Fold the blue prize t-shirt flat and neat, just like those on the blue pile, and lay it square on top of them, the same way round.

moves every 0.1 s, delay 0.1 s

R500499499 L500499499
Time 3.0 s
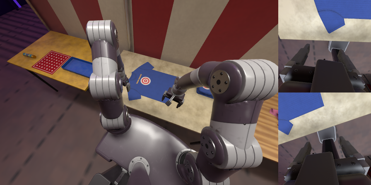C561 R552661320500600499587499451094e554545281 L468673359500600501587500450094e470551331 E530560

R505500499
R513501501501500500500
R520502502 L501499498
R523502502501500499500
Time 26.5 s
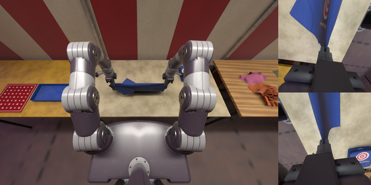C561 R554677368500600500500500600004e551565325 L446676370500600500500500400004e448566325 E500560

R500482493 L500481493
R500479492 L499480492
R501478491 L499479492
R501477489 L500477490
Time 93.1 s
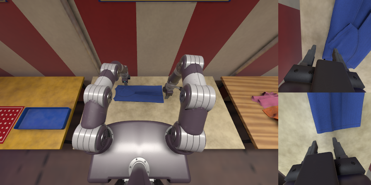C561 R559706358500600500500500600051e556584330 L468709399500598519500519402055e462604338 E500560

B501497505
B503488518
B507477536
B510467552
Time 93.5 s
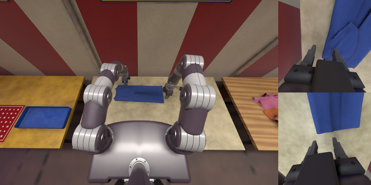C561 R560706358500600500500500600051e557584331 L469709399500598519500519402055e463604338 E500560

B512461561
B512460562
B511464556
B508473542
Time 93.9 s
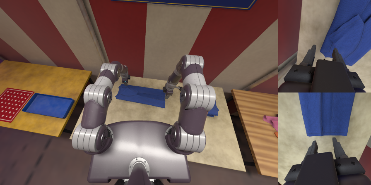C561 R559706358500600500500500600051e556584332 L468709399500598519500519402055e462604338 E500560

B505486523
hold
hold
hold
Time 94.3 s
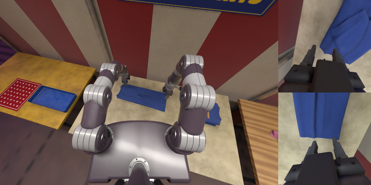C561 R558706358500600500500500600051e554584330 L467709399500598519500519402055e460603337 E500560

hold
hold
hold
hold
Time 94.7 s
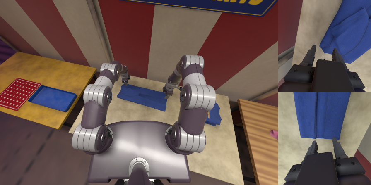C561 R559706358500600500500500600051e556584331 L468709399500598519500519402055e462604338 E500560

hold
L499499498
R500500500500504500500 L502499494500498499500
R501501501500507500500 L505499489500495499500
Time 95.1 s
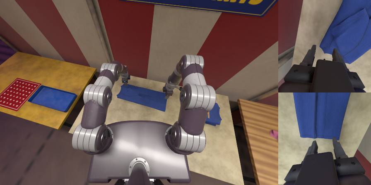C561 R559706358500600500500500600051e556584330 L468709399500598519500519402055e462604338 E500560

R501501501500509500500 L507499486500493498500
R501501501500510500497 L508498485500492498497
R501502502500512500500 L509498483500491498500
R501502502500513500500 L509499481500491498500
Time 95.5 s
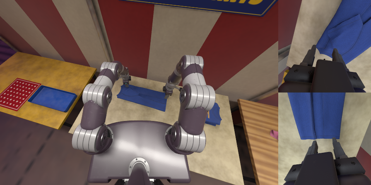C561 R560707359500600500512500599048e556585331 L471709394501598520509519402052e463600337 E500560

R501502502501514500500 L510499480500490497500
R501502503501514500500 L512499479500489497500
R501502503500515500500 L513499478499489497500
R501502503500516500500 L514499477499489497497
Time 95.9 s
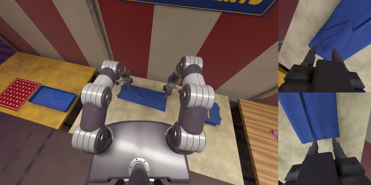C561 R560708360500600500532500595048e556587331 L475708386501598520524519405052e466596334 E500560

R502502503500516500500 L515499477500488497500
R502502503500517500497 L516499477500487497500
R501503503500517500497 L517499476500487496500
R501503503500517500500 L518499476500487496497
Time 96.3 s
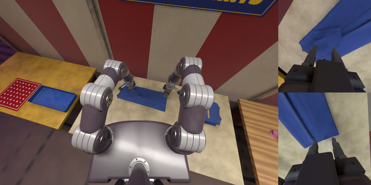C561 R561709362500600500553500585045e557588332 L482708377502598520541517411049e471592331 E500560

R501503503500518500500 L520499476500487497500
R502503503501519500500 L521499477499486497500
R502503503501518500500 L521500477499486496500
R501502504500518500500 L522500478500486496500
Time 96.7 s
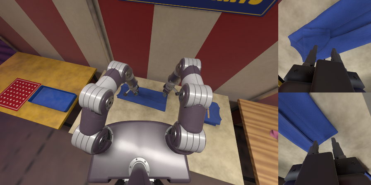C561 R562711364500600500574500568045e557591333 L490708368503598520559515420046e477590326 E500560

R501502504500518500500 L523500477500485496500
R501503503500518500497 L523500477500485496496
R501503503500518500500 L524502477500484496500
R501502504500518500500 L525503477500484495500
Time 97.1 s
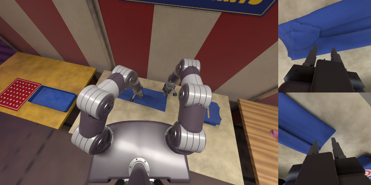C561 R562713365500600500589500546042e558593334 L500709359504598521575511434042e482591318 E500560

R501503503500517500500 L526503477500484495500
R501503503500517500500 L526503478500485496497
R501502503501517500500 L527503480500486496500
R501502503501516500497 L527503482500488496500
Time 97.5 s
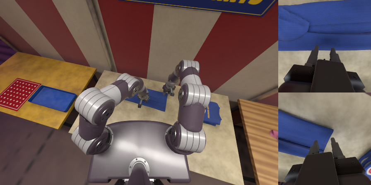C561 R563714367500600499598500522042e558595335 L511710350505597522588506453039e487594309 E500560

R501502503500515500497 L527504484500491497500
R501502503500515500500 L527504487500493498500
R501502503500514500500 L527504489500495498500
R500502502500513500500 L527503491500497498500
